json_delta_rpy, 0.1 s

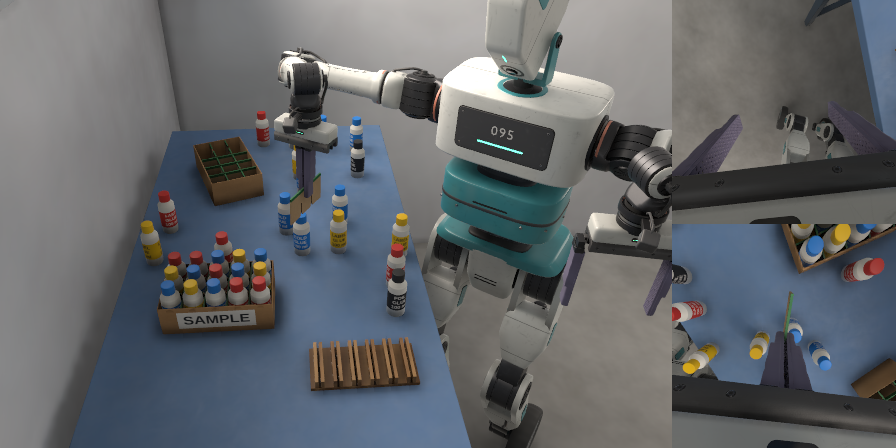R 362 -348 200, 4 0 -100, 13 -99 1, 2. L 360 300 213, 0 0 -100, 42 -91 0, 128. Base. Camera 1226 332 919, -66 -46 -60, -57 82 0

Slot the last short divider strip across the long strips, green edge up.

{"right": {"position": {"x": -9.0, "y": -22.3, "z": 0.1}, "rotation": {"roll": 0.0, "pitch": -0.3, "yaw": -2.0}, "grip": 0.00}}
